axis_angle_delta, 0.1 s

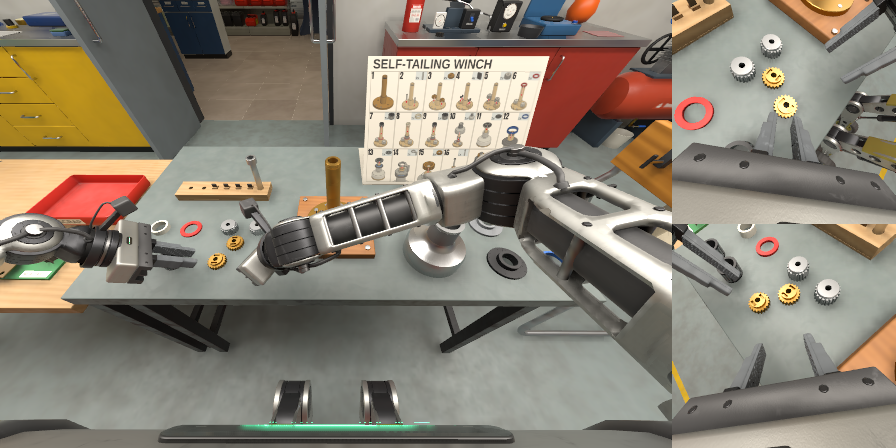R 368 172 51, 32 56 -76, 86 -50 0, 54. L 372 319 53, 32 -56 -76, -87 -50 0, 21. Base. Head 0 50. Camera 117 0 470, 64 0 -77, 0 -100 0

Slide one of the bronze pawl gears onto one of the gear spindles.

right position: 0.0 0.0 0.0
left position: 0.0 -0.1 -0.1; rotation: 0.50 -0.06 0.86 0.1
base: 0.0 0.0 0.0
